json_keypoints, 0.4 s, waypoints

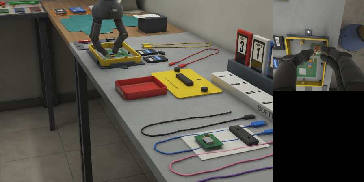R 506 -522 910, -2 1 -100, -71 71 2, 20, tips 0 -27 177, 15 16 178, -15 16 178. Base. Camera -637 -1195 1278, 83 41 -37, 44 -90 -1
{"arm": {"points": [508.1, -523.2, 1029.8, 520.0, -535.9, 909.4, 491.5, -507.5, 910.3], "thumb": [0.0, -26.6, 177.0], "index": [15.2, 16.0, 178.4], "middle": [-15.2, 16.2, 178.4]}, "base": [0.0, 0.0, 0.000]}

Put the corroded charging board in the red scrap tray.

{"arm": {"points": [508.1, -523.9, 1023.8, 515.7, -532.4, 903.5, 495.6, -512.2, 904.2], "thumb": [0.0, -16.5, 176.4], "index": [15.2, 11.8, 177.4], "middle": [-15.2, 11.8, 177.4]}}
